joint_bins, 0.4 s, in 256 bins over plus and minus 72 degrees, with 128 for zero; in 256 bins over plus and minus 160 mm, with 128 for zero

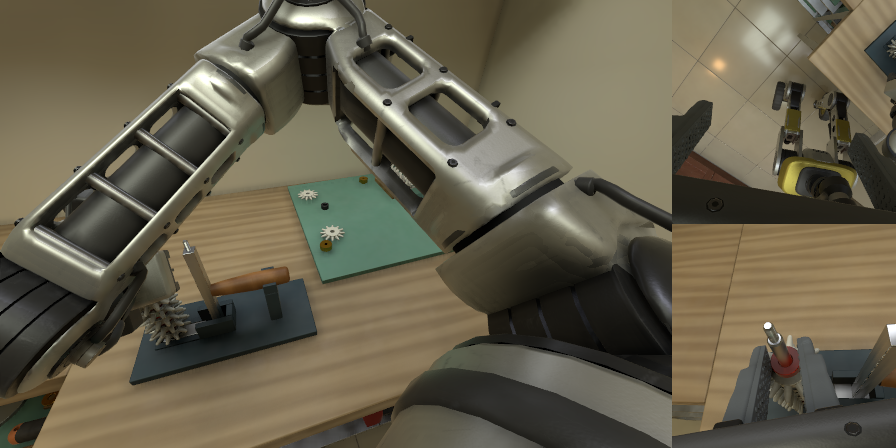R joints 116 11 -113 120 -119 93 128, 449 -51 1006, 75 -25 -61, -31 -95 0, 23. L joints -21 147 56 75 140 -115 36, 366 233 1301, 0 0 -100, 0 -100 0, 110. Torso joints 383. Base. Head -46 37. Camera 101 -62 1271, 56 -57 -60, -72 -70 0

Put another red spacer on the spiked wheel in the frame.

128 128 128 128 128 128 128 76 128 128 128 128 128 128 128 255 128 128 128 128 128 128
